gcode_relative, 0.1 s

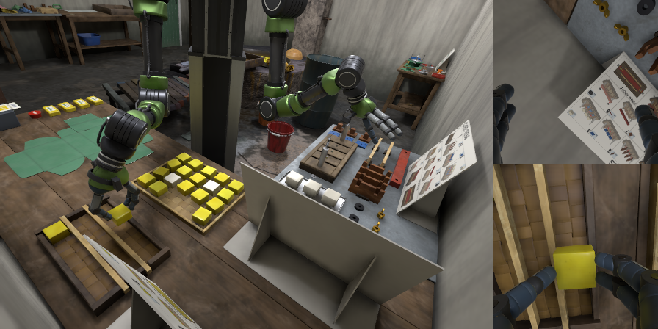R 574 -241 95, -2 1 -100, -75 66 2, 41, tips 0 -30 145, 12 28 147, -12 28 147. L 416 548 287, 61 56 -56, -77 25 -59, 126, tips 0 75 145, 12 -74 147, -12 -74 147. Base. Camera 1061 21 622, -80 12 -58, 7 99 11

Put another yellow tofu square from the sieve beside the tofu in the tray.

T1 G91 G1 X10.3 Y-23.7 Z-1.0 A0.0 B0.0 C0.0 S26.0
